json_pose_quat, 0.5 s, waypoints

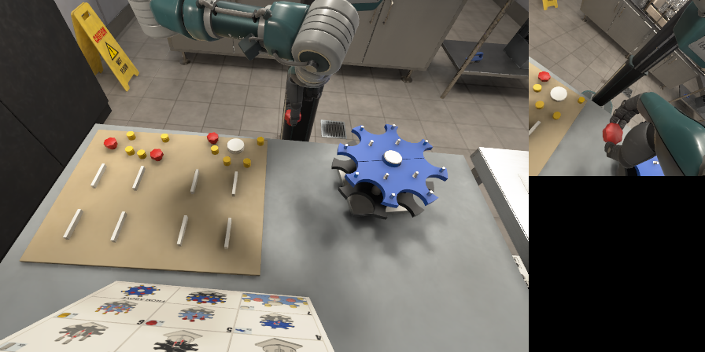R 389 -206 240, 8 -2 -100, -97 24 -9, 26, tips 14 26 124, 24 68 125, 6 67 125, -10 43 55, -22 42 51. Base. Camera 808 -357 611, -58 13 -81, 17 98 4
{"arm": {"position": [0.389, -0.206, 0.240], "rotation": [0.025, -0.616, 0.787, -0.035], "gripper": 0.026, "thumb": [0.014, 0.026, 0.124], "index": [0.024, 0.068, 0.125], "middle": [0.006, 0.067, 0.125], "ring": [-0.010, 0.043, 0.055], "little": [-0.022, 0.042, 0.051]}, "base": [0.000, 0.000, 0.000]}

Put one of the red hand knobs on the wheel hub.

{"arm": {"position": [0.469, -0.030, 0.218], "rotation": [0.031, -0.598, 0.800, -0.034], "gripper": 0.012, "thumb": [0.016, 0.046, 0.118], "index": [0.023, 0.059, 0.122], "middle": [0.006, 0.057, 0.121], "ring": [-0.010, 0.044, 0.055], "little": [-0.021, 0.041, 0.051]}}
